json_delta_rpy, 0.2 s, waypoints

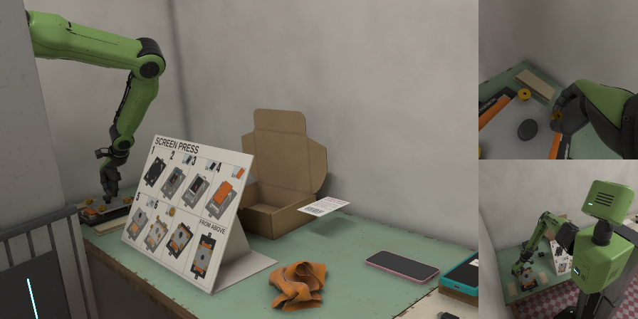R 269 -489 50, 0 0 -100, 99 -15 0, 16, tips 16 33 123, 24 63 125, 6 64 125, -10 40 62. Base. Camera -1096 345 528, 66 -70 -26, -74 -66 -10

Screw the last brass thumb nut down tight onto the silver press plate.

{"arm": {"position": {"x": 2.1, "y": -0.6, "z": -0.2}, "rotation": {"roll": -0.2, "pitch": 0.5, "yaw": -7.5}, "grip": 0.01, "thumb": {"thumb_x": -1.0, "thumb_y": 12.0, "thumb_z": -4.0}, "index": {"index_x": -1.0, "index_y": -6.0, "index_z": -2.0}, "middle": {"middle_x": 0.0, "middle_y": -7.0, "middle_z": -3.0}, "ring": {"ring_x": 0.0, "ring_y": 0.0, "ring_z": -3.0}}, "base": {"forward": 0.0, "left": -0.1, "turn_left": 0.0}}
